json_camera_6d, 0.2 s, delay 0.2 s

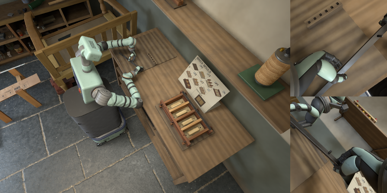R -30 -260 1671, 58 -1 81, 47 -81 -35, 0, tips 12 35 103, 17 44 104, 4 41 103. L -147 -367 1752, -48 82 31, -60 -5 -80, 26, tips 13 -20 104, 18 -58 105, 4 -59 105. Base. Camera 1388, 0 -50 -87
{"right": {"position": [-0.030, -0.260, 1.671], "rotation": [-0.663, -0.584, 0.468, 0.471, -0.811, -0.346], "gripper": 0.000, "thumb": [0.012, 0.035, 0.103], "index": [0.017, 0.044, 0.104], "middle": [0.004, 0.041, 0.103]}, "left": {"position": [-0.147, -0.367, 1.752], "rotation": [0.642, 0.569, -0.514, -0.597, -0.050, -0.801], "gripper": 0.026, "thumb": [0.013, -0.020, 0.104], "index": [0.018, -0.058, 0.105], "middle": [0.004, -0.059, 0.105]}, "base": [0.000, 0.000, 0.000]}

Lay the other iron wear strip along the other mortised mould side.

{"right": {"position": [-0.030, -0.260, 1.671], "rotation": [-0.663, -0.584, 0.468, 0.471, -0.812, -0.345], "gripper": 0.000, "thumb": [0.011, 0.041, 0.101], "index": [0.017, 0.039, 0.102], "middle": [0.004, 0.041, 0.102]}, "left": {"position": [-0.148, -0.367, 1.752], "rotation": [0.642, 0.569, -0.514, -0.597, -0.050, -0.801], "gripper": 0.016, "thumb": [0.013, -0.025, 0.104], "index": [0.018, -0.053, 0.105], "middle": [0.004, -0.054, 0.105]}, "base": [0.000, 0.000, 0.000]}
